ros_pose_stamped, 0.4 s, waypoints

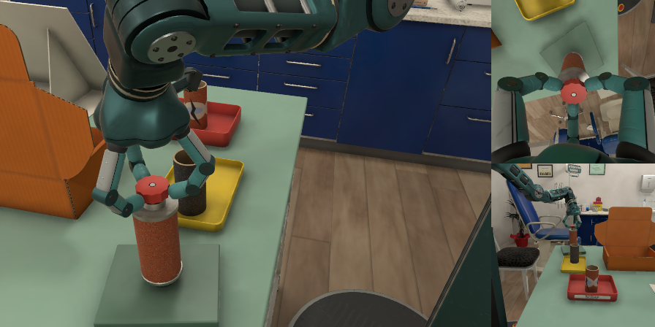R 271 483 1015, -1 0 -100, -93 37 1, 37, tips 0 -27 135, 24 14 136, -22 13 136. Base. Camera -33 720 1320, 48 -67 -56, -80 -60 4
pose: {position: {x: 0.2711, y: 0.4833, z: 1.0152}, orientation: {x: 0.561, y: -0.828, z: -0.002, w: 0.002}}
gripper: {position: 0.0372}
thumb: {thumb_x: 0.0000, thumb_y: -0.0271, thumb_z: 0.1354}
index: {index_x: 0.0241, index_y: 0.0139, index_z: 0.1361}
middle: {middle_x: -0.0223, middle_y: 0.0129, middle_z: 0.1355}
base: {forward: 0.0000, left: 0.0000, turn_left: 0.000}

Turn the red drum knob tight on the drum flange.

pose: {position: {x: 0.2718, y: 0.4816, z: 1.0160}, orientation: {x: 0.736, y: -0.677, z: 0.000, w: 0.002}}
gripper: {position: 0.0355}
thumb: {thumb_x: 0.0000, thumb_y: -0.0271, thumb_z: 0.1364}
index: {index_x: 0.0251, index_y: 0.0139, index_z: 0.1361}
middle: {middle_x: -0.0194, middle_y: 0.0109, middle_z: 0.1365}
